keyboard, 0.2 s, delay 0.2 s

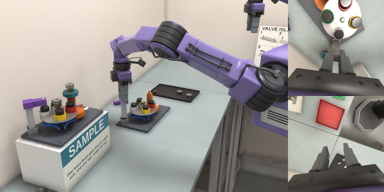R 504 328 1499, 0 100 0, 13 0 -99, 40. L -90 527 1178, 0 100 0, 32 0 -95, 19. Base. Camera 653, -1 41 91, 100 1 0

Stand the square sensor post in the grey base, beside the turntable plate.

L> f5 x10
